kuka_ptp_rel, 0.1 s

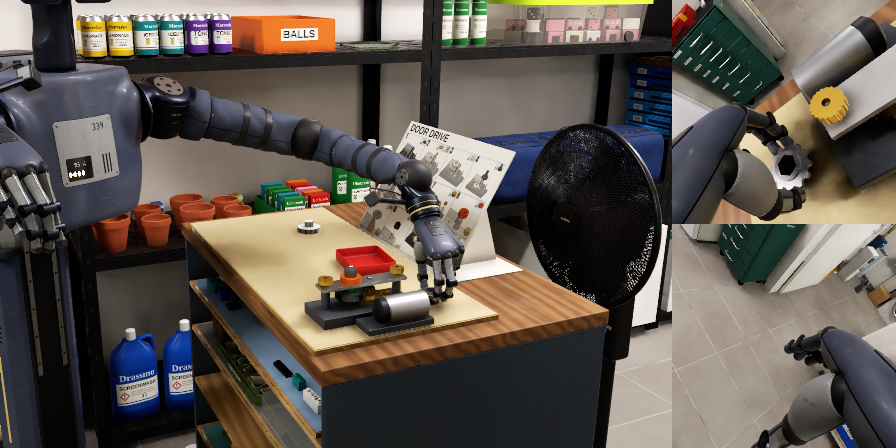R joints 2 113 14 122 95 -62 40, 454 -353 306, 0 0 -100, 100 0 0, 96, tips 15 -12 123, 21 106 124, 4 106 125, -13 107 122, -28 104 102. L joints 60 58 -65 75 87 -49 -20, 627 370 35, 1 0 -100, -86 50 0, 43, tips 14 -18 125, 24 -76 125, 6 -75 125, -10 -43 56, -22 -42 51. Torso joints 671. Base. Camera 1283 -882 590, -55 78 -29, 82 58 0

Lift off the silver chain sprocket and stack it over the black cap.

R: PTP_REL {A1 -0.08, A2 0.05, A3 0.04, A4 -0.02, A5 0.01, A6 0.04, A7 0.01}
L: PTP_REL {A1 -0.02, A2 -0.08, A3 0.01, A4 -0.17, A5 0.05, A6 0.01, A7 -0.13}
L: GRIP(27.4)
